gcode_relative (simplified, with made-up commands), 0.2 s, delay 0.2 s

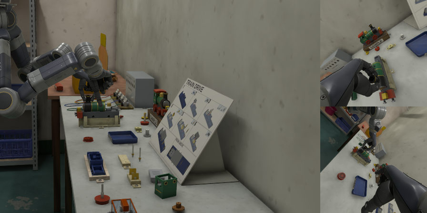R 471 -217 201, 30 14 -94, 21 96 21, 72, tips 15 -12 123, 15 106 124, 6 43 74, -10 40 67, -21 39 60. L 450 97 131, 0 1 -100, -98 -20 0, 16, tips 15 -31 124, 24 -63 125, 7 -61 125, -10 -41 66, -22 -39 59. Base. Camera 269 -1730 517, 27 94 -22, 96 -27 5

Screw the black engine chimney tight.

T1 G91 G1 X-0.1 Y0.4 Z0.1 A0.0 B0.0 C0.0 S71.6
T2 G91 G1 X0.2 Y0.9 Z-1.0 A0.0 B-0.3 C-23.7 S0.0
T2 M100 (thumb) 0.5 -7.6 -1.9
T2 M100 (index) -1.0 1.0 -0.4
T2 M100 (middle) -1.1 2.9 -1.0
T2 M100 (ring) 0.0 0.0 -2.0
T2 M100 (little) 0.7 -0.2 -1.8
